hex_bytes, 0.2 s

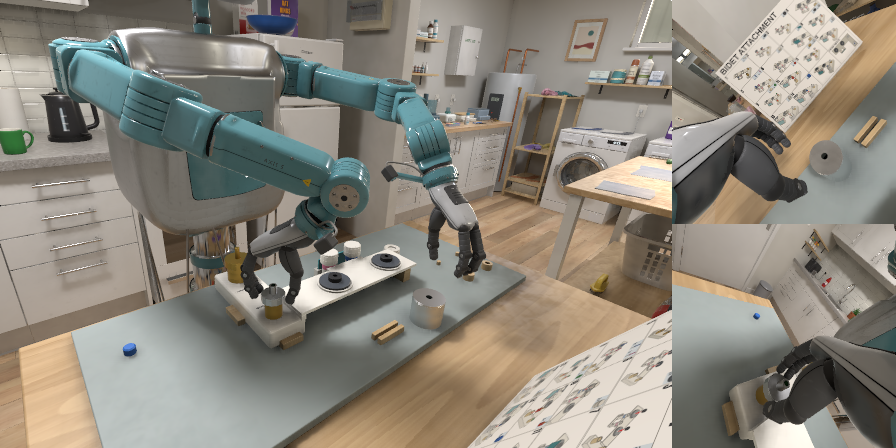R -87 344 515, -3 100 1, -96 -3 29, 44, tips 15 17 124, 24 76 126, 6 76 125. L 219 310 588, 1 100 -2, -50 2 86, 52, tips 15 -13 125, 24 -80 126, 6 -80 125. Base. Camera 436, 2 39 92, 100 -5 0

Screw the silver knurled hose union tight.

8008008008008008008CC80081D8008007E4800800800800800800800800800800747800800800800800800800800800800800800
